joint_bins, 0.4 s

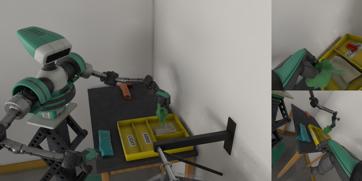R joints 52 85 -68 102 139 -60 -89, 381 -295 145, 3 26 -96, 14 95 26, 68, tips 15 5 125, 21 88 125, 4 89 126, -13 89 122, -27 89 109. L joints 49 38 -37 84 27 -76 44, 628 297 167, 5 2 -100, -94 -33 -6, 1, tips 15 -34 125, 21 -50 125, 3 -50 126, -13 -47 122, -27 -48 110. Torso joints 346. Base. Camera 923 -1144 1069, -29 84 -47, 95 31 -3

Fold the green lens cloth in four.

128 128 128 128 128 128 128 182 128 128 128 128 128 128 128 128 128 128 128 128 128 128 128 110 160 146 169 143 119 129 0 128 128 128 128 128 128 128 128 128 128 128 128 128 128 128 128 128 128 128
